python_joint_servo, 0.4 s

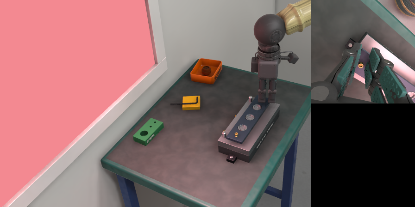R joints 130 33 58 105 120 76 26, 706 -98 890, 0 0 -100, -53 85 0, 18. Torso joints 403. Camera 120 808 1746, 61 -48 -62, -69 -71 -13
arm.servo_j([2.262, 0.577, 1.006, 1.826, 2.097, 1.318, 0.460])
arm.gripper.move(0.018)
torso.move(0.403)

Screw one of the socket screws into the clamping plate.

arm.servo_j([2.171, 0.621, 1.119, 1.805, 2.025, 1.399, -0.358])
